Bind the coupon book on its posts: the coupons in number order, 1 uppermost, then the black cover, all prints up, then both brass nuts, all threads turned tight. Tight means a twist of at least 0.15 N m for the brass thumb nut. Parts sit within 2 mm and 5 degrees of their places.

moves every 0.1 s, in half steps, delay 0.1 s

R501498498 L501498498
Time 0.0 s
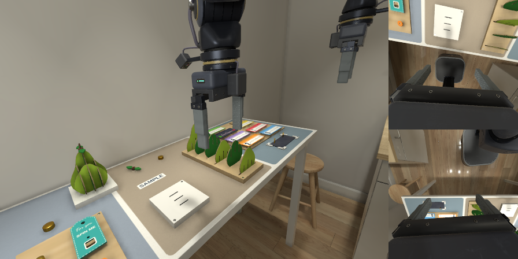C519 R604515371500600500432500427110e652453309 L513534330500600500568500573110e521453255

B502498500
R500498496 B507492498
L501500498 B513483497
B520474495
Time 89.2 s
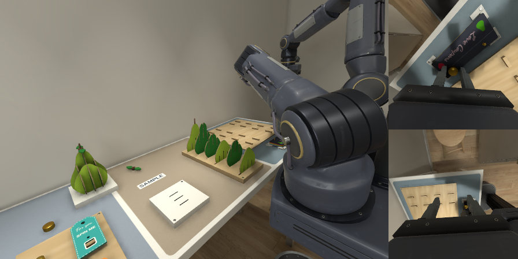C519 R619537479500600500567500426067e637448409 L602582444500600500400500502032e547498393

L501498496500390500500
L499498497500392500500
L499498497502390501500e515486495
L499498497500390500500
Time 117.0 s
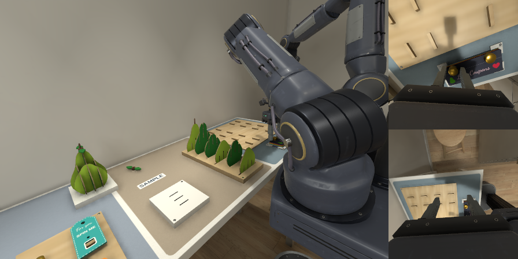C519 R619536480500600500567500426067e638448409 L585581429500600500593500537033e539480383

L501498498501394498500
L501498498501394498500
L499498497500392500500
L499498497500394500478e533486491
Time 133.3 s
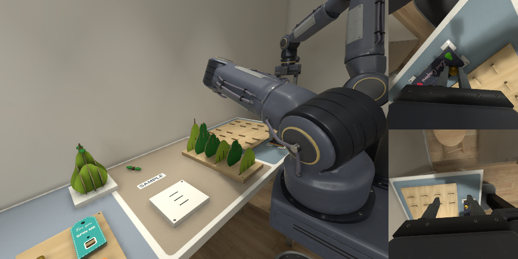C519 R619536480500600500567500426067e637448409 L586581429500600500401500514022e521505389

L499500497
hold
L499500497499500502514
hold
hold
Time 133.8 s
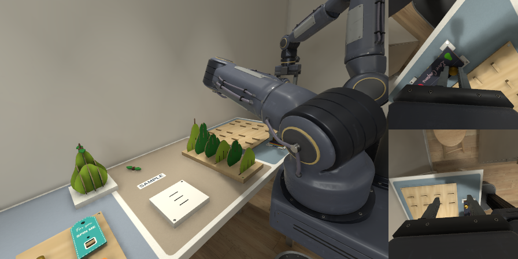C519 R619536479500600500567500426067e637448409 L586581429500600500401500515022e521505389

hold
hold
hold
hold
L499488497
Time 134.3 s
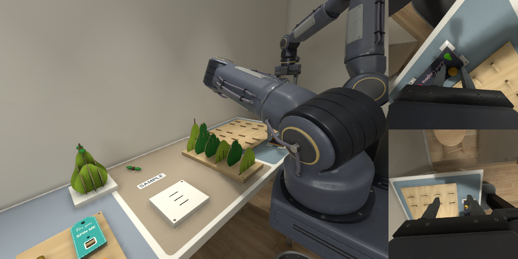C519 R619536479500600500567500426067e637448409 L585582429500600500401500514036e521505389

L497476497
L490460494
L480448490
L463438484
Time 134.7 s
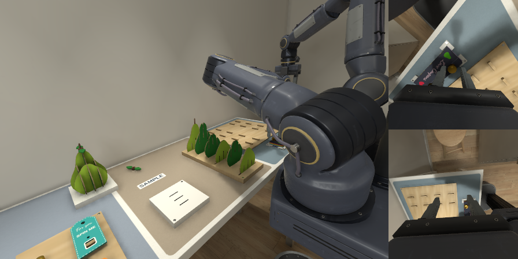C519 R619536480500600500567500426067e637448409 L584577429499600500401499514036e520502387

L449436478e454472463
L438436476e447470454
L435438475e450470451
L438442476
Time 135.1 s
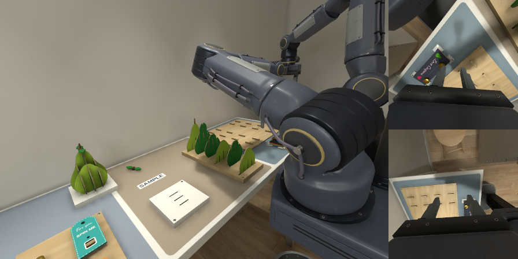C519 R619537479500600500567500426067e638448409 L574563425500600500401500514036e511495379

L448450480
L462464483
L476478489
L490490494
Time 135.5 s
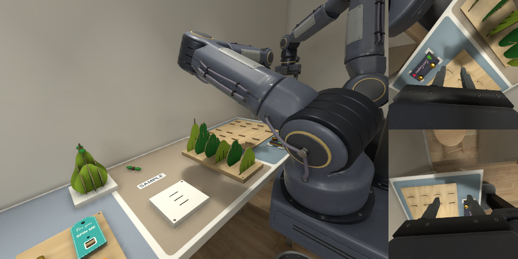C519 R619536479500600500567500426067e638448409 L563553421500600500401500514036e503489370

L497496497
hold
hold
hold
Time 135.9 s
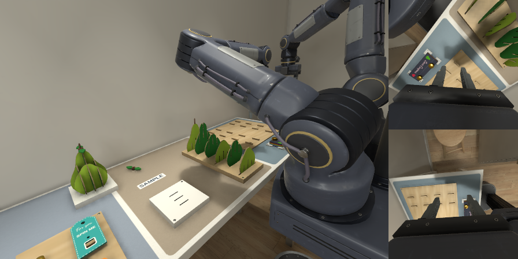C519 R619536480500600500567500426067e638448409 L561552420500600500401500515036e503488369

hold
hold
hold
hold
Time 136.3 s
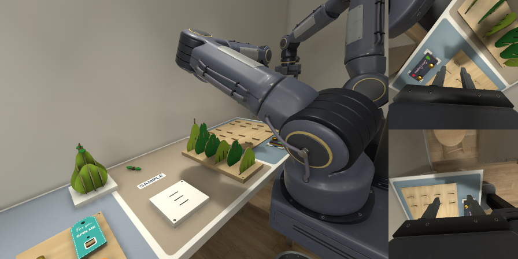C519 R619536479500600500567500426067e638448409 L561552420499600500401500514036e503488369

hold
hold
hold
hold
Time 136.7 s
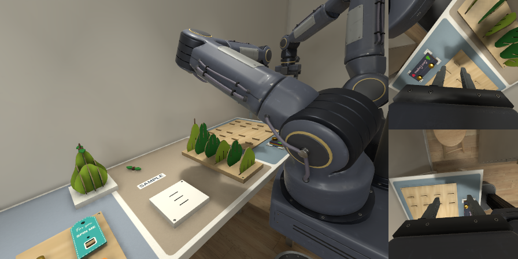C519 R619536479500600500567500426067e638448409 L561552420499600500401500514036e503488369

done
